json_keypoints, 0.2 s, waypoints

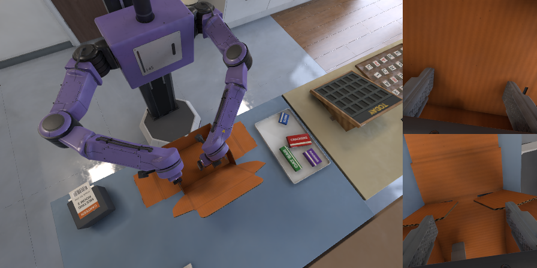R 532 -187 106, -13 0 -99, -99 3 13, 93. L 574 -22 15, 1 0 -100, 4 100 0, 94. Base. Camera 703 -187 835, -30 23 -93, 53 85 4
{"right": {"points": [547.0, -187.6, 224.7, 587.8, -189.2, 98.6, 475.8, -185.8, 112.8]}, "left": {"points": [573.0, -21.5, 134.9, 576.2, 35.2, 14.8, 572.2, -78.5, 14.9]}, "base": [0.0, 0.0, 0.000]}

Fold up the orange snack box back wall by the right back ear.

{"right": {"points": [544.4, -188.1, 206.2, 586.1, -189.7, 82.5, 483.4, -187.4, 90.7]}, "left": {"points": [574.6, -22.1, 122.8, 576.4, 34.6, 2.7, 572.6, -79.3, 2.9]}}
